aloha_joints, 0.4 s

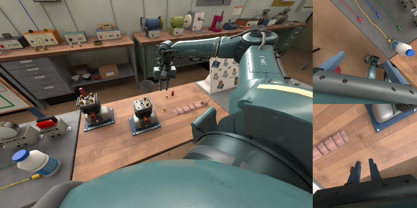R joints 115 69 -122 97 -82 80 58, 446 -405 129, 0 0 -100, 54 84 0, 23. L joints 122 76 -103 106 -77 105 -137, 391 391 259, -1 0 -100, 21 -98 0, 110. Torso joints 262. Base. Head -40 45. Camera 91 -52 497, 54 -46 -71, -64 -77 0
[2.121, 1.319, -1.802, 1.852, -1.350, 1.828, -2.387, 1.00, 2.002, 1.208, -2.128, 1.697, -1.437, 1.401, 1.012, 0.21, 0.262, 0.000, 0.000, 0.000, -0.700, 0.785]

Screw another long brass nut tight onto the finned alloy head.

[2.121, 1.319, -1.802, 1.851, -1.350, 1.828, -2.387, 1.00, 1.840, 1.171, -2.117, 1.440, -1.423, 1.283, 0.307, 0.24, 0.262, 0.000, 0.000, 0.000, -0.699, 0.785]
